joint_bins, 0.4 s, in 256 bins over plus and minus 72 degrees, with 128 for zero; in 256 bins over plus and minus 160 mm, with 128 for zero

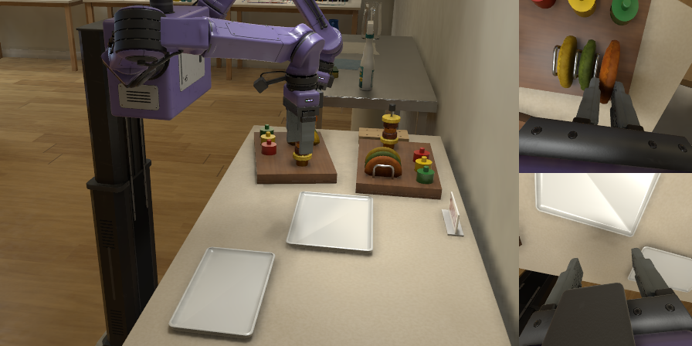R joints 134 58 48 109 -41 -96 41, 475 -282 216, 0 0 -100, 50 -86 0, 72. L joints 148 8 -4 113 12 -57 27, 410 281 133, -25 -7 -97, -27 96 0, 20. Torso joints 811. Base. Camera 672 -1480 649, -21 90 -39, 97 23 1

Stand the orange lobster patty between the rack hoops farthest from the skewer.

128 128 128 128 128 128 128 194 121 128 128 127 126 136 125 48 128 128 128 128
